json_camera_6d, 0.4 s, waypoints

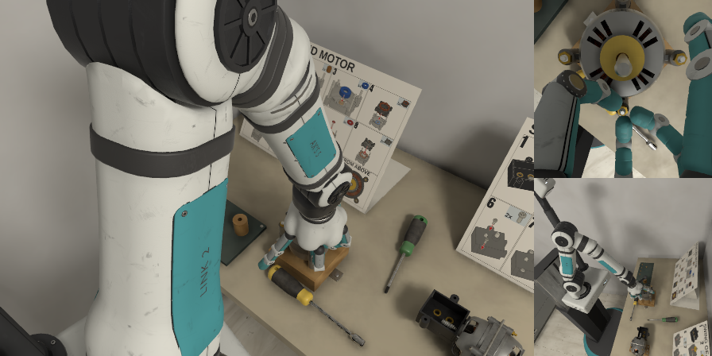R 86 123 837, 5 51 86, 65 64 -41, 14, tips 0 -15 134, 90 -29 145, 10 11 133, -8 12 133, -96 -31 143. Base. Camera 817, -6 -69 -73
{"arm": {"position": [0.086, 0.123, 0.837], "rotation": [0.756, -0.583, 0.298, 0.653, 0.636, -0.411], "gripper": 0.014, "thumb": [0.000, -0.015, 0.134], "index": [0.090, -0.029, 0.145], "middle": [0.010, 0.011, 0.133], "ring": [-0.008, 0.012, 0.133], "little": [-0.096, -0.031, 0.143]}, "base": [0.000, 0.000, 0.000]}

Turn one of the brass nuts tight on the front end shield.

{"arm": {"position": [0.085, 0.122, 0.837], "rotation": [0.465, -0.774, 0.430, 0.884, 0.381, -0.270], "gripper": 0.000, "thumb": [0.000, -0.008, 0.133], "index": [0.113, -0.036, 0.129], "middle": [0.005, 0.007, 0.133], "ring": [-0.005, 0.008, 0.133], "little": [-0.113, -0.036, 0.129]}, "base": [0.000, 0.000, 0.000]}
